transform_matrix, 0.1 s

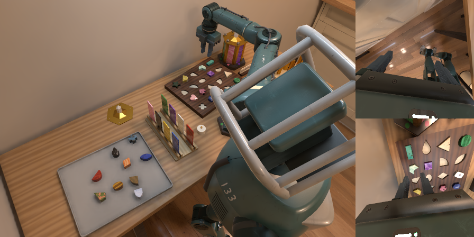R 173 -750 128, 1 0 -100, -77 64 -1, 30. L 311 362 232, 0 0 -100, 0 -100 0, 110. Base. Camera 208 295 922, 6 -62 -78, -99 -10 0
right matrix: -0.638 -0.770 0.011 0.173 -0.770 0.638 -0.004 -0.750 -0.004 -0.011 -1.000 0.128; gripper: 0.030
left matrix: 1.000 0.000 0.000 0.311 0.000 -1.000 0.001 0.362 0.000 -0.001 -1.000 0.232; gripper: 0.110
base: 0.000 0.000 0.000

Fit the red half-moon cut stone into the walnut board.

right matrix: -0.617 -0.787 0.011 0.202 -0.787 0.617 -0.004 -0.702 -0.004 -0.011 -1.000 0.156
left matrix: 1.000 0.000 0.000 0.312 0.000 -1.000 0.000 0.362 0.000 0.000 -1.000 0.233
